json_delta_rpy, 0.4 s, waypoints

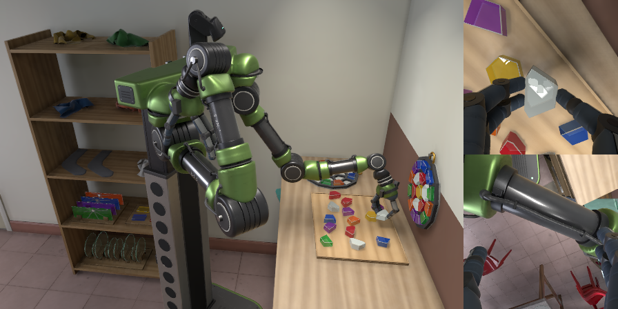R 232 -344 1446, 0 0 -100, 100 0 0, 126, tips 0 -75 146, 12 74 147, -12 74 147. L 647 437 879, 3 6 -100, 90 -43 0, 33, tips 0 25 145, 12 -25 146, -12 -24 147. Base. Camera 754 -1014 1855, -45 76 -46, 87 50 -2

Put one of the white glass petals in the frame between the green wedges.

{"right": {"position": {"x": -0.6, "y": 0.5, "z": 0.2}}, "left": {"position": {"x": -118.6, "y": 95.5, "z": 11.9}, "rotation": {"roll": -0.6, "pitch": 0.2, "yaw": 18.0}, "grip": 0.14, "thumb": {"thumb_x": 0.0, "thumb_y": -9.0, "thumb_z": -2.2}, "index": {"index_x": 0.0, "index_y": 7.2, "index_z": -1.8}, "middle": {"middle_x": 0.0, "middle_y": 8.2, "middle_z": -1.9}}}
